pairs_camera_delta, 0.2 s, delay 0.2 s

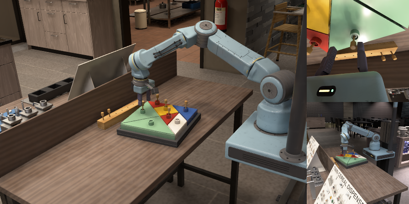R -55 2 1526, -1 90 43, -58 35 -74, 50. Base. Camera 1530, -4 -91 -41

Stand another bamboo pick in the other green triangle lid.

position x=-51 y=-10 z=-5 rotation rx=+0.9 ry=-3.5 rz=-0.1 | base forward=+0 left=+0 turn_left=+0.0
